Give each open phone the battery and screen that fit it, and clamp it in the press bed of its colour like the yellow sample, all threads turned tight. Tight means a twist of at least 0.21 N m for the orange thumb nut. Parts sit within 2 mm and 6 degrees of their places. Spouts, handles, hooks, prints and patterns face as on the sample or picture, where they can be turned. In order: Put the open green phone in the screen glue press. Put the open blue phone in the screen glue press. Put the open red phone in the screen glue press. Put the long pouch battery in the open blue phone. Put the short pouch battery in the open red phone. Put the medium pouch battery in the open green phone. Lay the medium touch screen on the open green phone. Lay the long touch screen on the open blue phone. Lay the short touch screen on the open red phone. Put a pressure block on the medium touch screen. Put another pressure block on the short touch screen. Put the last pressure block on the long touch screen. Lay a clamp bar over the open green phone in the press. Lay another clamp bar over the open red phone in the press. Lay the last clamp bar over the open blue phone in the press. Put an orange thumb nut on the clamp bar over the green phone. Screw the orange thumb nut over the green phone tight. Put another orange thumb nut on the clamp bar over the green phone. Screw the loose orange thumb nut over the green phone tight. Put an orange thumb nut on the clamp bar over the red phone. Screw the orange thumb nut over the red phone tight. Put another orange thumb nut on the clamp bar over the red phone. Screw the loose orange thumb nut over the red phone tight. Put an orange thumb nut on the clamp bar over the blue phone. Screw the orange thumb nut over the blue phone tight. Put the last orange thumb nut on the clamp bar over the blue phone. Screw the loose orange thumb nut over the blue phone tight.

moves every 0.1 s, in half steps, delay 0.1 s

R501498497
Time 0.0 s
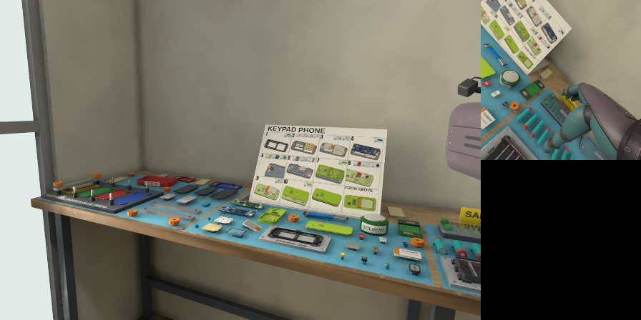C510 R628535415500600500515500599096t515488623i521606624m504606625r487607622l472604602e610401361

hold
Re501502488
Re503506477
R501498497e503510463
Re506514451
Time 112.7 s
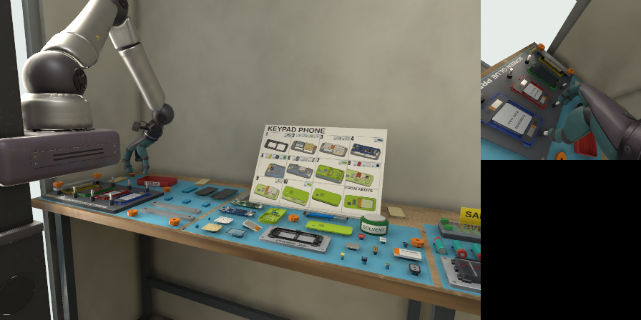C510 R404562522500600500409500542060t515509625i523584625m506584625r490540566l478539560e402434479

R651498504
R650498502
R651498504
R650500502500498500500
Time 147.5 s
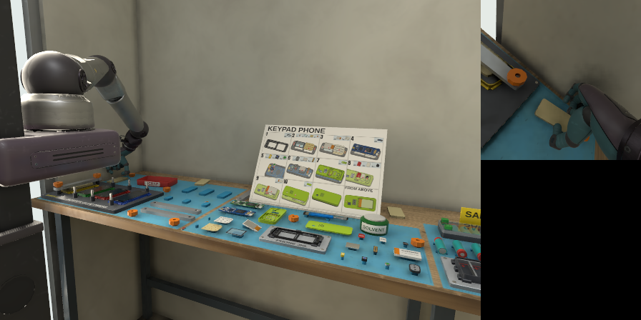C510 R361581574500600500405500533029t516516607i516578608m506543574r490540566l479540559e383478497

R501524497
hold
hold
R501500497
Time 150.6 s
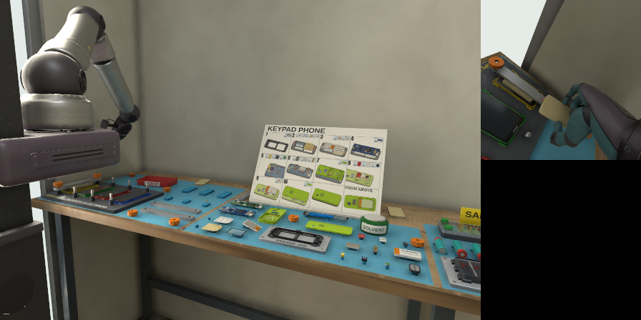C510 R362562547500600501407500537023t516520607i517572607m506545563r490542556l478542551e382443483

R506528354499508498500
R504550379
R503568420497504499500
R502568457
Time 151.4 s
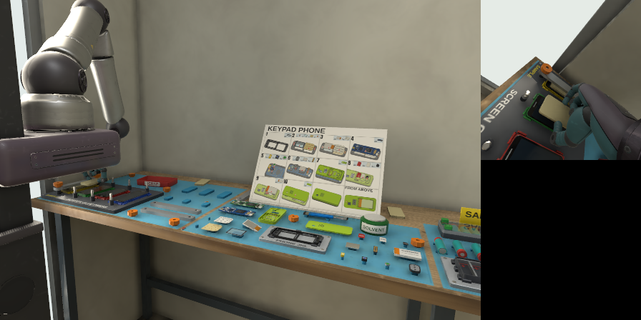C510 R362575520500600500409500542023t516520607i517572607m506545563r490542556l478542551e386441482

hold
hold
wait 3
R501506497
R500512500
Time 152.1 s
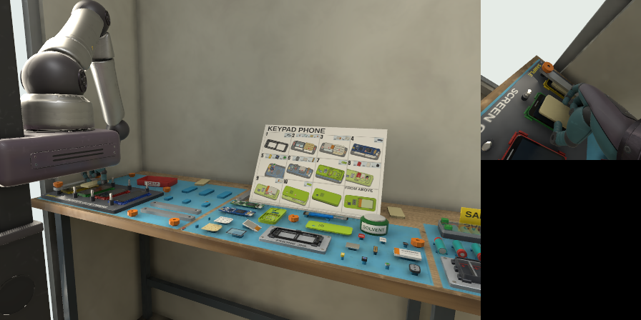C510 R362576520500600500409500542023t516520607i517572607m506545563r490542556l478542551e387442483

R500520500500502500500
R500524500
R501522497
R501518497
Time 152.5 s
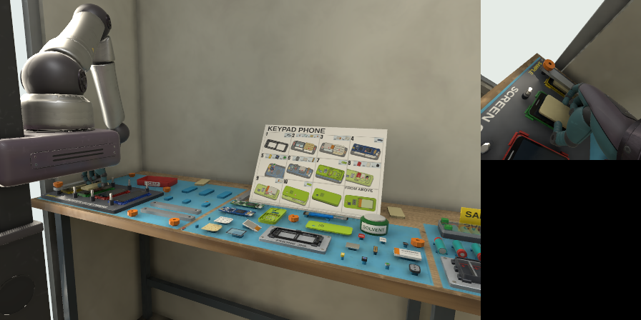C510 R362579520500600500409500542023t516520607i517572607m506545563r490542556l478542551e386444484

hold
hold
hold
hold
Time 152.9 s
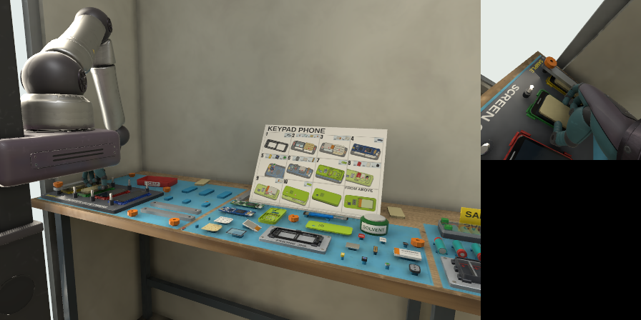C510 R362581520500600500410500543023t516520607i517572607m506545563r490542556l478542551e387446486

hold
Rt501507498i501493498
Rt500500501i500499500
Rt500498500i500502500
Rt499496500i500504500
Rt499496500i500504500
Rm500500501r500500501l500500501
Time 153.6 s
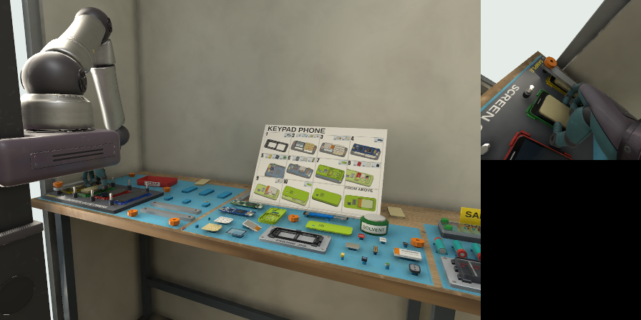C510 R362581520500600500410500543026t516518607i517575608m506545563r490542556l478542551e387446486

Rt500499500i499502500m500499505r500500503l501498503
Rm500498507r500499503l501497504
R501494497503500501500m500499507r500498507l501497504
R501484497m500500506r500499505l500499505
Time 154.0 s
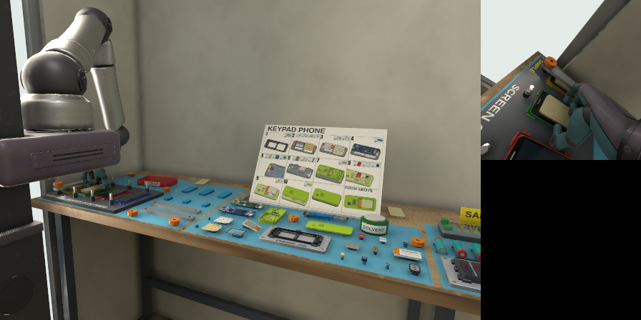C510 R362581520500600500410500543029t516516607i516578608m506543567r490542559l479540554e387446486

R501460497504500498500r500500504
R501430497505500498500m500501503r500500502l500501503
R516410506507500497500r500500502
R545404517511498495500m500500501
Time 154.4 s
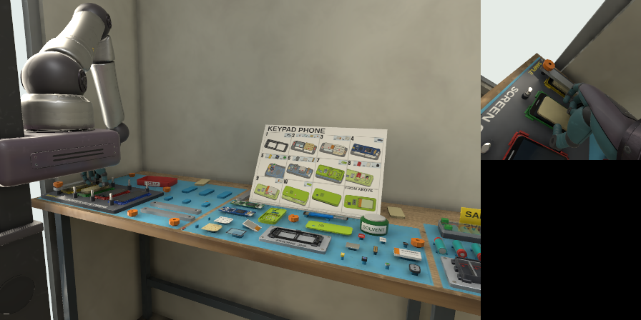C510 R362577521501600501410500543030t516516607i516578608m506543573r490540565l478539559e387442483

R579418534513496494500
R607444548515494493500
R623468558516494493500
R634486562516492493500
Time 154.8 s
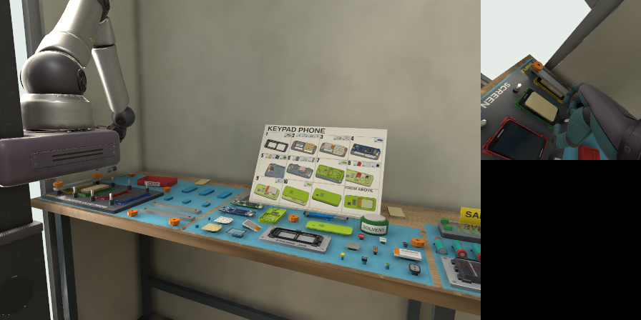C510 R371564525503600508409500541030t516516607i516578608m506543574r490540566l479539560e390433477

R636494563518492492500
R636498561520490491500
R636498561521492493500
R636500561521492493500
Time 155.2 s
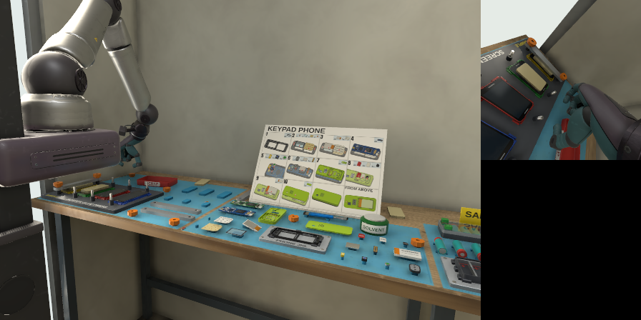C510 R392562535507598517407500537030t516516607i516578608m506543574r490540566l479539560e398435479

R638500562521492493500
R638500562521490493500
R639498564519490494500
R637498565517490494500
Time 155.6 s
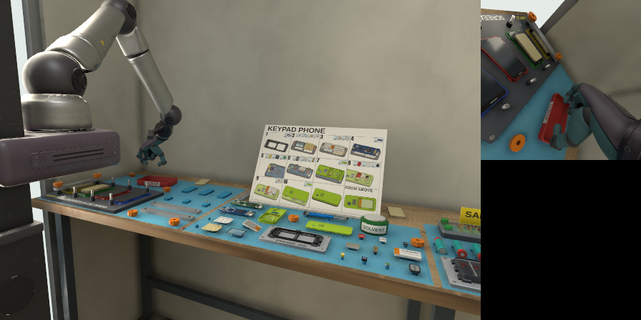C510 R413563546509596528406500533030t516516607i516578608m506543574r490540566l479539560e408440483

R637500565515492495500
R636502563514492496500
R636512561510494498500
R628528560507494497500
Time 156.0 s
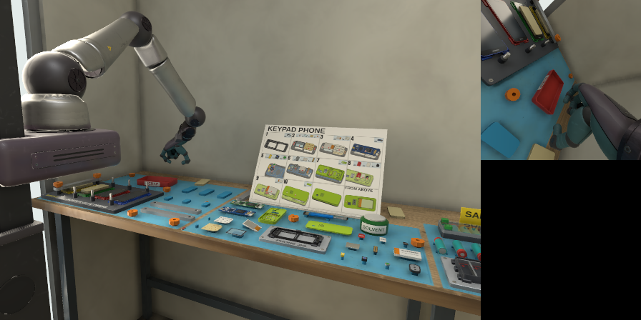C510 R434563556510593536404500528030t516516607i516578608m506543574r490540566l479539560e418449486

R608546550505496498500
R577560535
R546558519
R523546507
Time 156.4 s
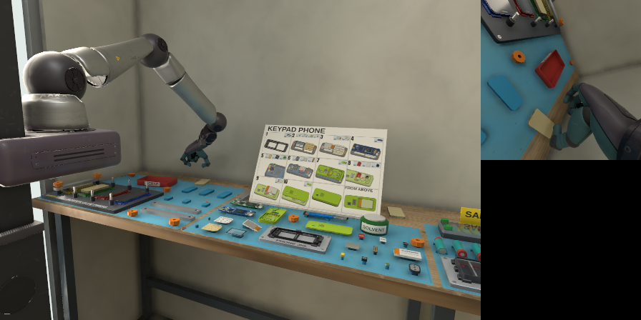C510 R451568565510592539403500526030t516516607i516578608m506543574r490540566l479539560e428464490

R510530502
hold
hold
hold
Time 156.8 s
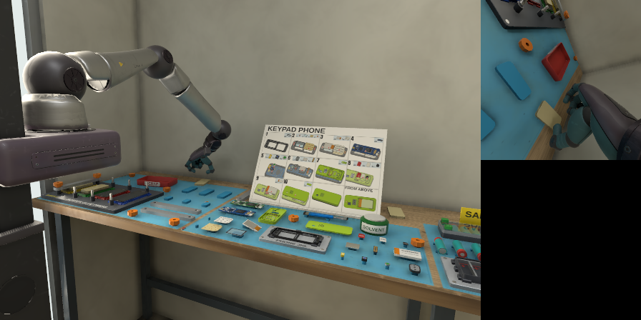C510 R454574566510591539403500526030t516516607i516578608m506543574r490540566l479539560e431471491

hold
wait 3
R501504506500498500500
R503512516
R505532526
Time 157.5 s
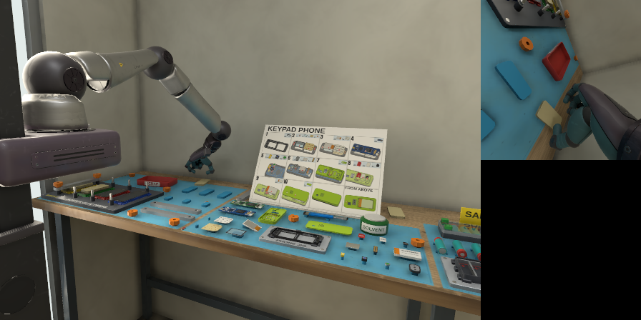C510 R454575567510591540403500525030t516516607i516578608m506543574r490540566l479539560e431471491

R506550532
R504558524
R502552514
R502538504
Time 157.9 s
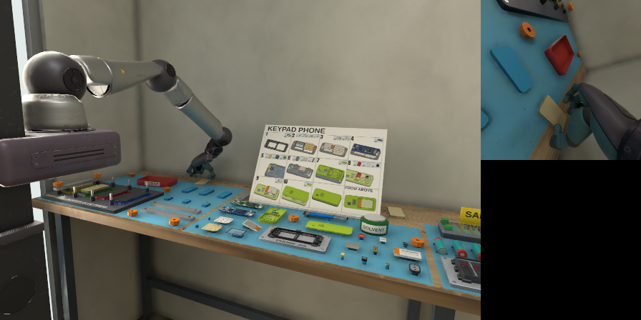C510 R455582571510591539403500525030t516516607i516578608m506543574r490540566l479539560e432480492

R502526499
hold
hold
hold
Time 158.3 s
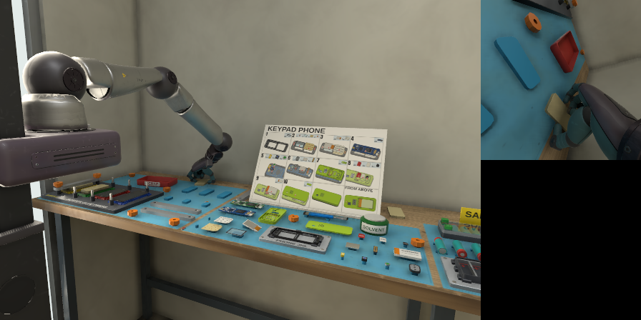C510 R455587572510591539403500525030t516516607i516578608m506543574r490540566l479539560e433486492

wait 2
Rt501505499i501495500
hold
Ri501495500
Rt500503500i500495500
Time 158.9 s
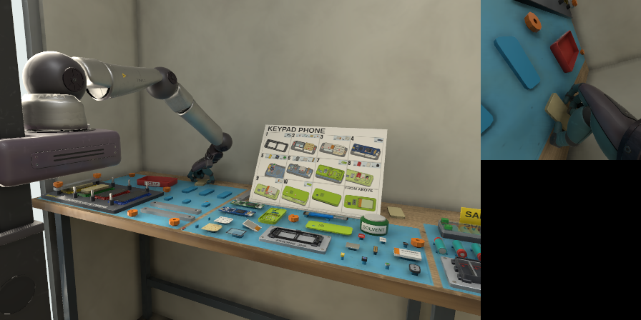C510 R455587572510591540403500525024t517520606i516575607m506543574r490540566l479539560e433486492

Ri501496499m500500499r500500499l500500499
Rt500507498i501492497m500500497r500500497l500500497
Rt501512497i502488496l501500497
Rt501507498i501493498m500500497r500500497
Rt501506499i501494499m500500497r500500497l501501498
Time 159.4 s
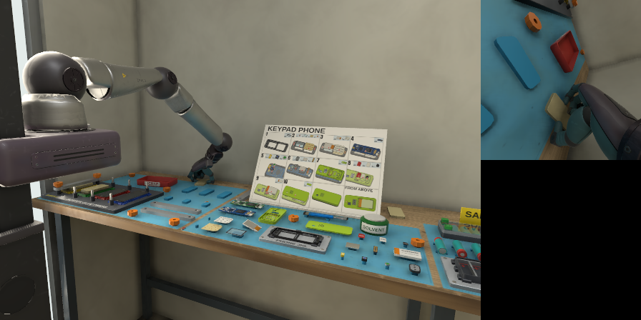C510 R455587572510591540403500525022t516521606i517573607m506544572r490540563l479539557e433486492

Rt501507498i501493498m500500497l501500498
R499496498t501506499i501494499m500500497r500500497l500500498
R499490498t501507498i501493498m500500497l500500498
R499478498t501506498i501494498m500500497r500501497l500500498
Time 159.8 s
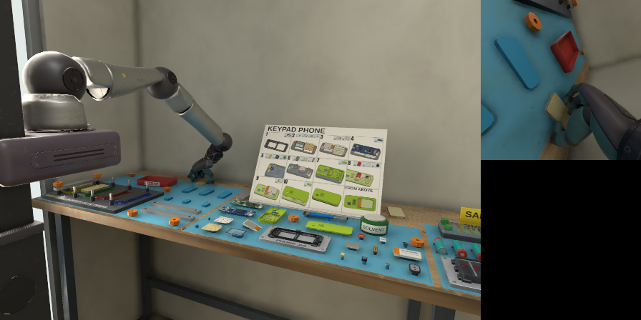C510 R455587572510591540403500525022t516521606i517573607m506544568r490540560l479540555e433486492

R499462498t500504499i500496499m500500497l500501498
R496436495m500500497r500501498l500501498
R491410489m500501498
R474392477t500506499i501494499m500501498r499501499l500501499
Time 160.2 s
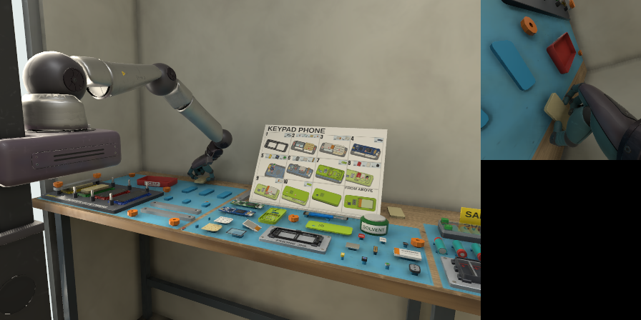C510 R455582572510591540403500525022t517521606i517573607m506544564r490541557l479541552e432482492

R452390456e459368481
R425408435500502500500
R403438417498506501500i501494498r500501499
R389466405498508501500t501507498i501493498
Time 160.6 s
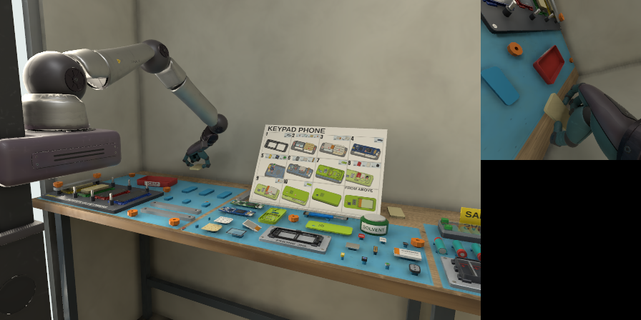C510 R449567567511591540403500525023t517520607i517573608m506545563r490542556l478542551e427463490

R382484400498508501500t501508497i501492497
R380494396498508501500t500510497i501491497
R380498394498508501500t500511497i501490497
R380500394498510501500t501512496i502488496
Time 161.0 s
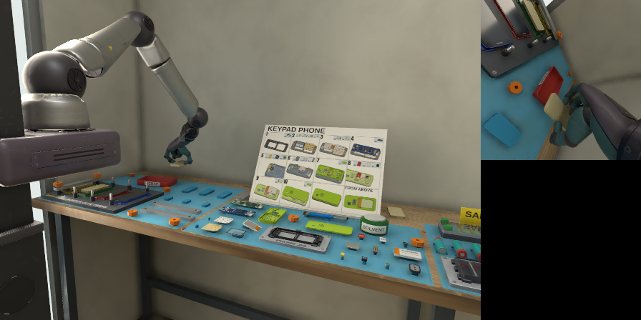C510 R432562553512591539404500529023t517521607i517573608m506545563r490543556l478542551e418446485

R380498394500510500500t501511497i502489497
R380498396500510500500t501512496i502488496
R380498396500510500500t501514496i502487495
R380500396498510501500
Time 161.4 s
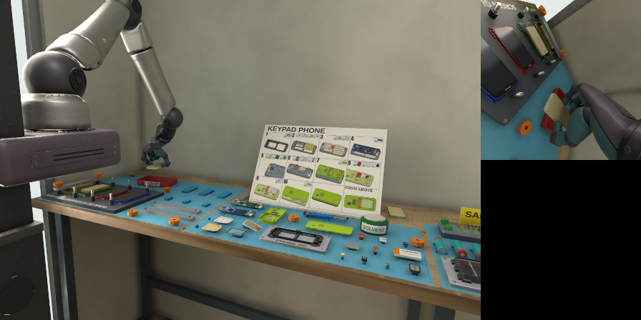C510 R413562538514591539406500534023t517521607i517572608m506545563r490543556l478542551e411436479

R380502396498510501500
R381510398498508501500t501512496i502488496
R386524400498506501500t501514496i502487495
R406546415500506500500
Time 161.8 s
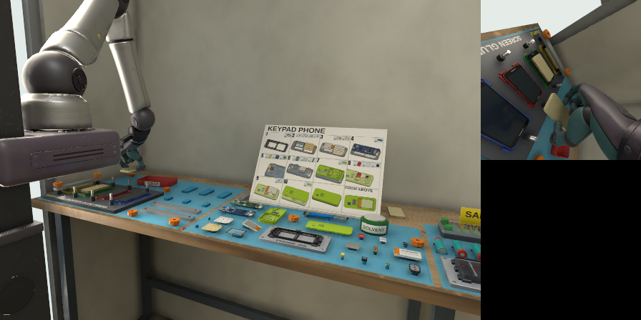C510 R395563523516591538408500539023t517521607i517572608m506545563r490543556l478542551e403430474

R438566440t501512496i502489496
R467572467t500508498i501493498
R489562485t500506498i501494498
R498542495500500500500
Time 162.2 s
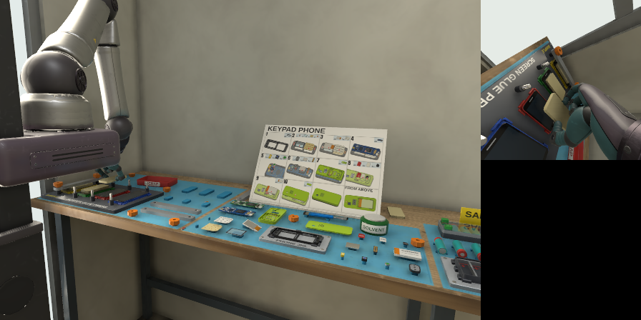C510 R383571512517591537409500541023t517521607i517572608m506545563r490543556l478542551e394435479

hold
hold
hold
hold
